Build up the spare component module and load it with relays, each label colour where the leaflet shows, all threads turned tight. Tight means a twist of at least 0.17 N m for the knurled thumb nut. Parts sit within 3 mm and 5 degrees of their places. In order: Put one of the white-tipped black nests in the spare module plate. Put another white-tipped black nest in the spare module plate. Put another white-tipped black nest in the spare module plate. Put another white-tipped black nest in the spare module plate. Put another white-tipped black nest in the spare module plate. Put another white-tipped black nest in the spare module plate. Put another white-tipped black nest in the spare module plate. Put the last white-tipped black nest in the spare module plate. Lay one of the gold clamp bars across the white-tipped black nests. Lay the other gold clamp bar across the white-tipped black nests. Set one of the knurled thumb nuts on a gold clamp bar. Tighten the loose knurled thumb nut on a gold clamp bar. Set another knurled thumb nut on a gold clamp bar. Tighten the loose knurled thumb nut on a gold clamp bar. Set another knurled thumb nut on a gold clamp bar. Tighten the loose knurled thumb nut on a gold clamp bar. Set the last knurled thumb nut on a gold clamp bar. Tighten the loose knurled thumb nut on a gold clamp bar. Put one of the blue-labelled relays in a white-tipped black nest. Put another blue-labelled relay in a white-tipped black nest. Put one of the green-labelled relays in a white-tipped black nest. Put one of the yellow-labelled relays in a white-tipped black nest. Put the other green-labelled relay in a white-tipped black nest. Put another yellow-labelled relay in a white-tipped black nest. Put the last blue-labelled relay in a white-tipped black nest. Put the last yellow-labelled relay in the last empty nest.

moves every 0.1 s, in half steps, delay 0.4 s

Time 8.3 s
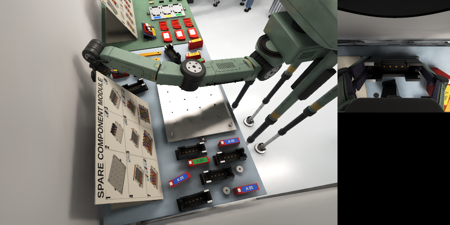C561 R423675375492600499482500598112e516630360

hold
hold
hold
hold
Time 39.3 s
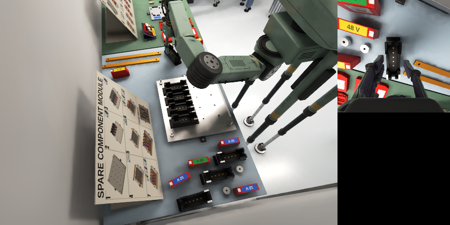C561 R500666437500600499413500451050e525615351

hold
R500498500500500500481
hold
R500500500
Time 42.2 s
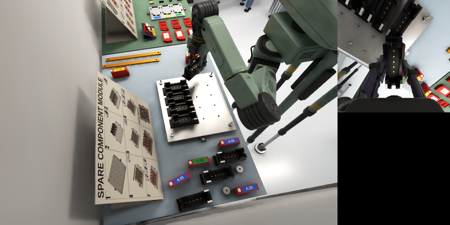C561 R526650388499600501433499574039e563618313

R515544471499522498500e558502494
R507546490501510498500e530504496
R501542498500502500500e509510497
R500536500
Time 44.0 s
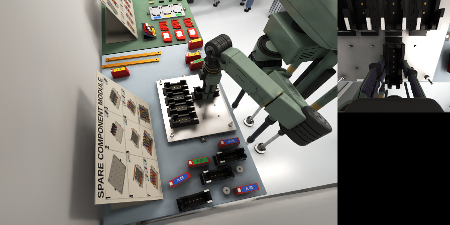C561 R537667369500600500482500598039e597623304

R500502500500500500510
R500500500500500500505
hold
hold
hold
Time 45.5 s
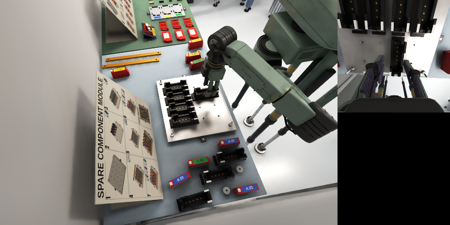C561 R538657366500600500477500597049e600619305

R526508385498428499532e569498527
R526508383498428499500e557498525
R527508381498428499500e546496522
R527508381498428499500e534492520
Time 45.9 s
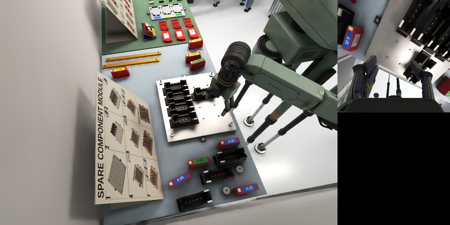C561 R544654341500600501430499571087e624616309

R526512385498428499500
R523518394498434499500
R515532427498456499500
R507544462496478499500
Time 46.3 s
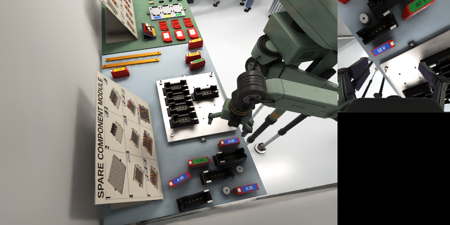C561 R550656315500600501403500524115e637616315

R502532486
R499512498498498501500
hold
R500500500500500500500
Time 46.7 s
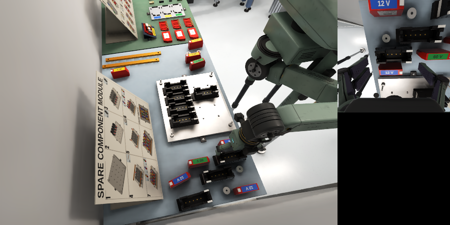C561 R555661296500600501401501484115e641616317

hold
hold
R500522500
R500546500
R500552500
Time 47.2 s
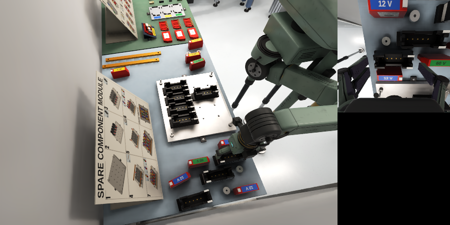C561 R555664295500600500402500482115e641618316

R500544500
R502526501499498502500
hold
R500500500500500500500
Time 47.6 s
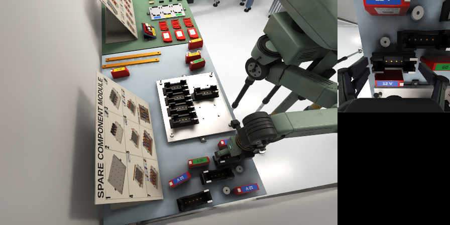C561 R555670295501600500402501482115e642620316

hold
R500500500500500500481
hold
hold
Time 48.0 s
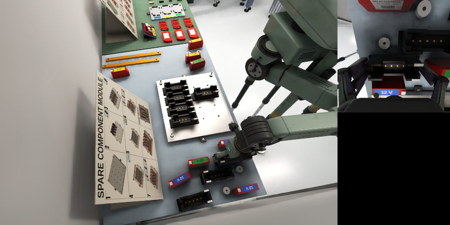C561 R555675295500600500402500481115e643623315

hold
hold
hold
hold
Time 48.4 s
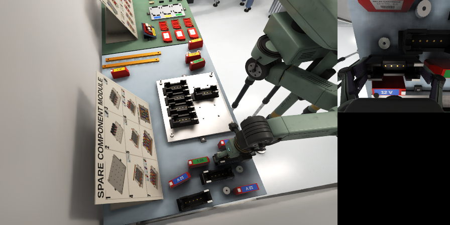C561 R555675295500600500402500481106e643623315

hold
hold
hold
R500468500
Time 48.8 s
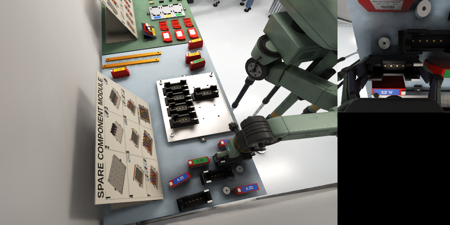C561 R555675295500600500402500481105e643623315

R500434500
R499412504500492500500e490450514
R497412510500480500500e487460509
R494436521500458500500e488474505
R490470533500438500500e492490500
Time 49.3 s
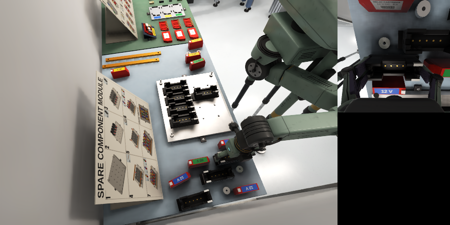C561 R555673295500600500402500481105e643622316

R489488538500426500500e493500496
R489494536500424500500e493500496
R489494536502426501500e492498498
R491494539502426501500e492496498
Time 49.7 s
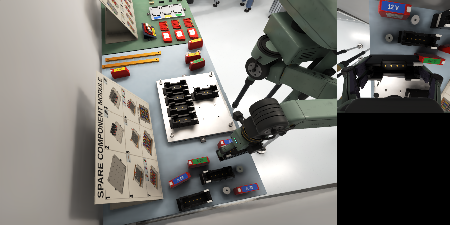C561 R554655298500600500406499465105e641614317

R491496537500424500500e493500496
R489496536500426500500e490504493
R489496536502428501500e490498497
R489494536502426501500e490494497
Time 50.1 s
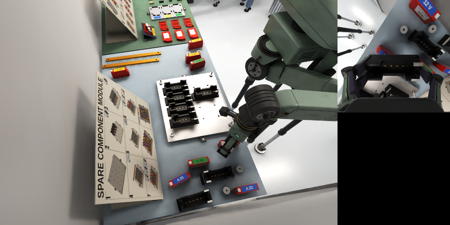C561 R552654306500600499440499420105e639614317

R491494537500426500500e489498495
R491496537500426500500e487498494
R489496536502426501500e487500494
R489494536502426501500e485500494
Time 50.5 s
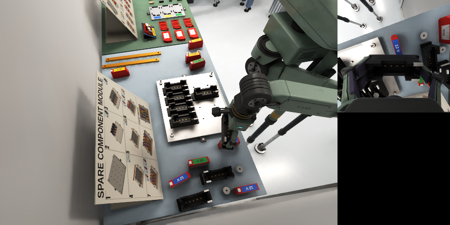C561 R550653314500600500493500400105e637613316

R490496535500428500500e485496495
R491496539500424500500e485494495
R491494539500426500500e480502490
R489494536502424501500e479502492
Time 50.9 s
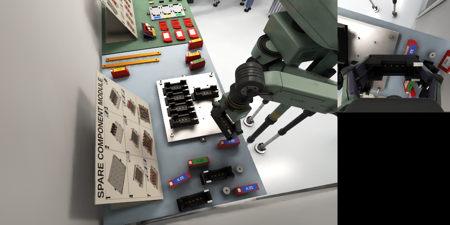C561 R547652323500600500549500413105e635613315

R490496535502426501500e481496494
R491500537500426500500e480492496
R492518533500436500500e482506490
R493536525502448501500e488514490
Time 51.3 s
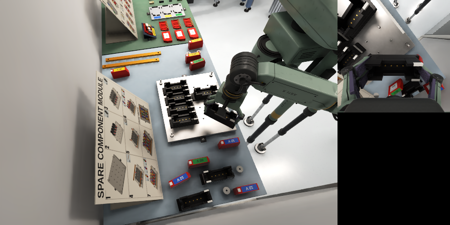C561 R545651331500600499588500452105e631612314

R496542513502468501500e497512495
R498542506e502514494
R499542502
R500536500
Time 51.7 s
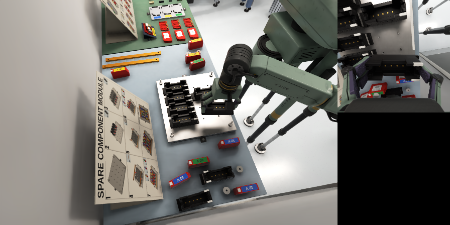C561 R543652339500600500600500504105e627612312

R500522500
hold
hold
hold
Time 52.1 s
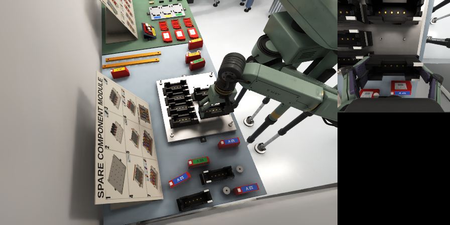C561 R542662340500600500598500518105e627615311

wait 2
R502504499
R502512499
R502516499500498500500
R500516500
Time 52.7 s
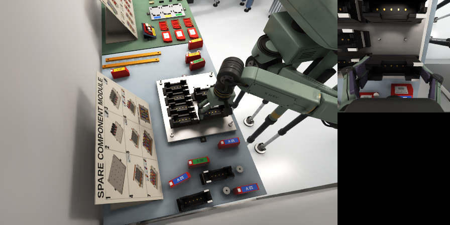C561 R542665340500600500598500518105e627616310

R500514500
R500514500
R500508500
hold
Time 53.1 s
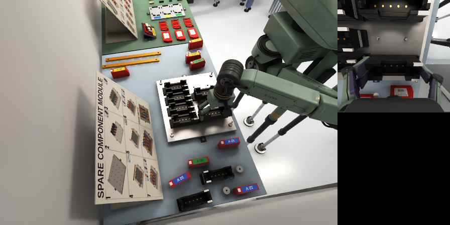C561 R543668340500600500598500519105e627617310

hold
R501502498500500500510
R501500498500500500507
hold
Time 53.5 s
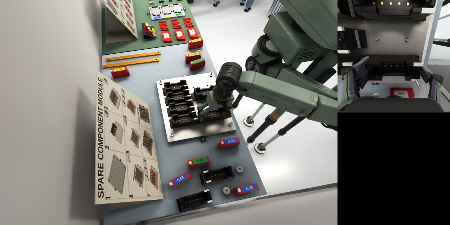C561 R543670340500600500598500519105e627618310

hold
hold
hold
hold
R499468502
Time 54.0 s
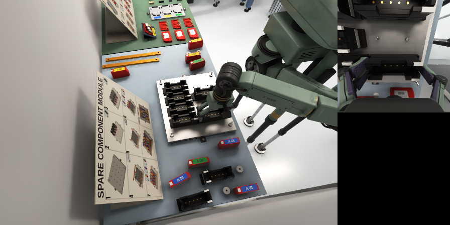C561 R543670340500600500598500519112e627618310

R501436498500502500460
R499422481500514500460
R499426460500530500460
R497456432500548500460
R495486411500564500460e502522492
R494500400501572498460e510502503
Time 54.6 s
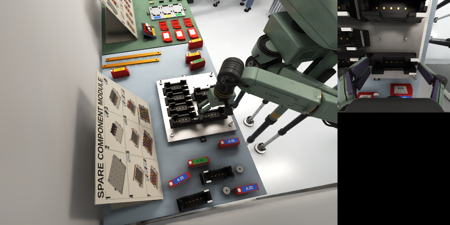C561 R543663340500600500598500518112e627615311

R495502396498574499466e507492506
R495502396498574501500e500502500
R495502398498574501500e495504496
R495502396498574499500e487504494
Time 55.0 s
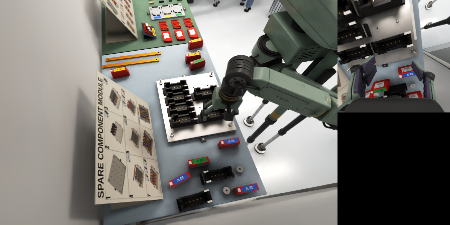C561 R542653326500600501599501484084e627618310

R495502396498574501500e482508490
R495508398498574501500e481504492
R496516407498568501500e479504492
R497530432496548501500e486518490
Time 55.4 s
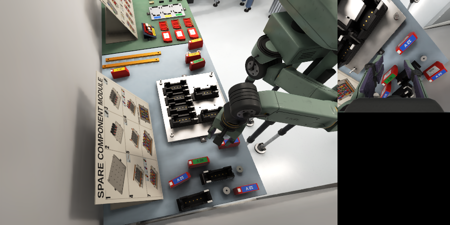C561 R541653304500600501576501434050e627618310

R498542466496526499500e497526491
R498532485498512499500e500520494
Re502506499
hold
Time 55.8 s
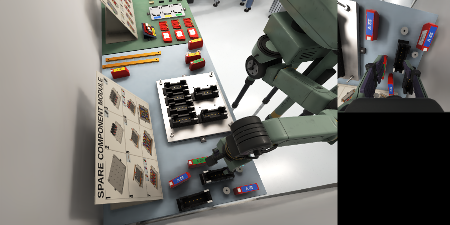C561 R540654282500600501531501405050e623619308

hold
hold
R500516500
R500534500
